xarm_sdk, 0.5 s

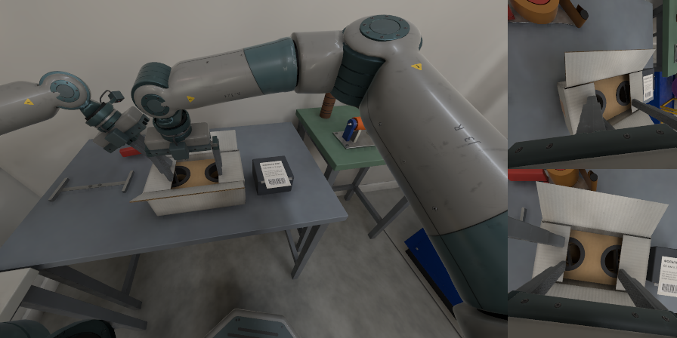R 483 219 126, 20 5 -98, 27 -96 1, 128. L 514 319 126, 13 -48 -87, 24 -83 50, 0. Base. Camera 136 12 502, 71 8 -70, 11 -99 0
right.set_servo_cartesian([483.0, 219.5, 125.7, 179.6, -12.0, 16.0])
right.set_gripper_position(850)
left.set_servo_cartesian([514.1, 318.8, 126.3, 150.2, 0.1, 15.9])
left.set_gripper_position(0)
base.move(0.0, 0.0, 0.0)

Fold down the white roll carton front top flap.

right.set_servo_cartesian([483.2, 220.0, 125.3, 179.9, -12.0, 15.9])
left.set_servo_cartesian([541.8, 334.4, 199.1, 150.1, 0.1, 15.9])
left.set_gripper_position(3)
